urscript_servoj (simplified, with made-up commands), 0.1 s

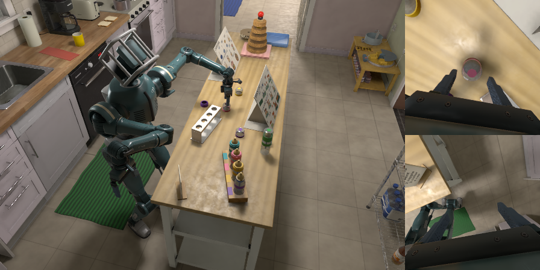R joints 86 -24 63 115 82 114 78, 350 -395 254, 0 -1 -100, 16 -99 1, 110. L joints 82 106 -95 99 -90 77 -148, 273 589 77, 0 0 -100, 64 -77 0, 70. Torso joints 371. Base. Camera 1091 -897 1297, -42 61 -67, 83 56 0
right: servoj([1.4945, -0.4121, 1.0929, 2.0131, 1.4383, 1.9960, 1.3631])
right: rq_move(0)
left: servoj([1.4327, 1.8471, -1.6652, 1.7235, -1.5680, 1.3356, -2.5757])
left: rq_move(93)
set_torso([0.371])
set_base([0.000, 0.000, 0.0000])

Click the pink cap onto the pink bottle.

left: servoj([1.4253, 1.8421, -1.6786, 1.7187, -1.5685, 1.3151, -2.5754])
set_base([0.000, 0.000, -0.0002])
